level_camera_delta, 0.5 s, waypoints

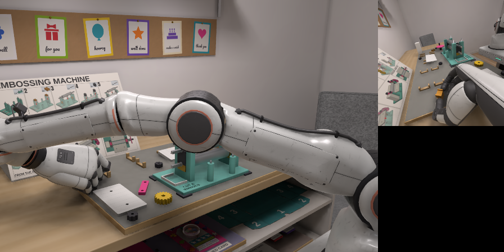R -284 387 866, -10 71 69, 99 0 14, 13, tips 24 42 154, 24 91 157, 9 62 105, -14 57 94, -30 55 84. Base. Camera 415, 0 27 96, 100 -2 0

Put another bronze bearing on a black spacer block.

R500501500501498500494t500501500i501494499m500500500r500500500l500500500 B500500501
